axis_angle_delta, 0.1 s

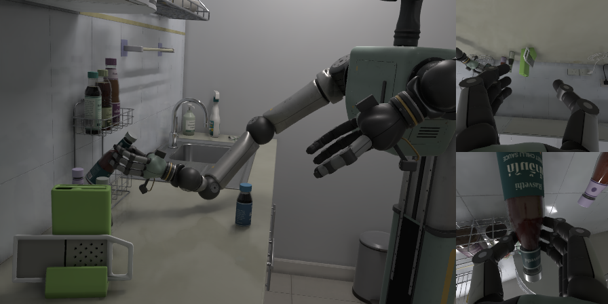R 795 -247 189, 93 0 37, 8 98 -20, 32, tips 0 -30 144, 23 25 147, 0 19 146, -23 14 145. L 450 380 323, 70 -32 -64, 41 91 0, 72, tips 0 46 145, 23 -45 147, 0 -44 147, -23 -44 147. Base. Camera 797 1054 502, -25 -94 -22, -97 24 6

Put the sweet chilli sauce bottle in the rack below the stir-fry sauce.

right position: 1.2 -0.3 -1.9; rotation: 0.05 1.00 0.00 1.1; gripper: 1.7; thumb: 0.0 2.5 -0.8; index: 0.0 -2.2 -0.7; middle: 0.0 -1.5 -0.5; ring: 0.0 -1.0 -0.4
left position: 0.0 0.0 0.0; gripper: 7.3; thumb: 0.0 0.0 0.0; index: 0.0 0.0 0.0; middle: 0.0 0.0 0.0; ring: 0.0 -0.1 0.0
base: 0.0 0.0 0.0
